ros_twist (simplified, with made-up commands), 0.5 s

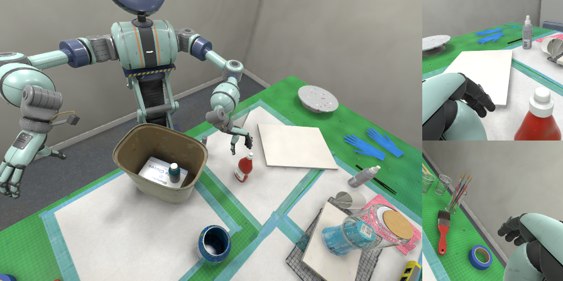R 664 -454 1120, 11 -12 -99, 70 -69 16, 96, tips 15 -25 115, 21 119 116, 4 120 117, -12 120 114. L 712 249 958, 44 5 -90, 2 -100 -5, 71, tips 15 -4 125, 21 -90 126, 4 -90 125, -12 -90 122. Camera 1086 -181 1661, -52 35 -78, 43 89 11

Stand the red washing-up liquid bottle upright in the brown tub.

right_twist: {linear: {x: 0.000, y: 0.000, z: 0.000}, angular: {x: 0.00, y: 0.00, z: 0.00}}
right_gripper: {position: 0.096}
right_thumb: {thumb_x: 0.000, thumb_y: 0.000, thumb_z: 0.000}
right_index: {index_x: 0.000, index_y: 0.000, index_z: 0.000}
right_middle: {middle_x: 0.000, middle_y: 0.000, middle_z: 0.000}
right_ring: {ring_x: 0.000, ring_y: 0.000, ring_z: 0.000}
left_twist: {linear: {x: 0.035, y: -0.001, z: -0.020}, angular: {x: 0.00, y: 0.01, z: 0.00}}
left_gripper: {position: 0.071}
left_thumb: {thumb_x: 0.000, thumb_y: 0.000, thumb_z: 0.000}
left_index: {index_x: 0.000, index_y: 0.000, index_z: 0.000}
left_middle: {middle_x: 0.000, middle_y: 0.000, middle_z: 0.000}
left_ring: {ring_x: 0.000, ring_y: 0.000, ring_z: 0.000}
